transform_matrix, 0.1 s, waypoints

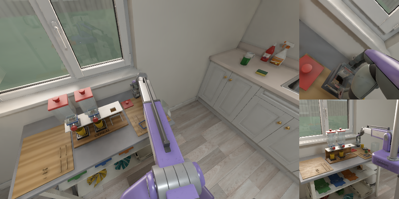R 785 -263 154, 0 0 -100, 99 -10 0, 52, tips 16 12 122, 24 80 123, 6 80 123, -8 29 65, -17 31 57. Base. Camera 23 123 874, 58 -41 -71, -58 -82 0
matrix: 0.101 0.995 -0.001 0.785 0.995 -0.101 0.003 -0.263 0.003 -0.001 -1.000 0.154; gripper: 0.052; thumb: 0.016 0.012 0.122; index: 0.024 0.080 0.123; middle: 0.006 0.080 0.123; ring: -0.008 0.029 0.065; little: -0.017 0.031 0.057
base: 0.000 0.000 0.000

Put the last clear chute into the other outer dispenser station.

matrix: 0.092 0.996 0.003 0.785 0.996 -0.092 0.006 -0.262 0.006 0.003 -1.000 0.155; gripper: 0.038; thumb: 0.017 0.035 0.118; index: 0.023 0.066 0.122; middle: 0.005 0.067 0.120; ring: -0.008 0.029 0.063; little: -0.016 0.031 0.058
base: -0.026 -0.025 -0.002
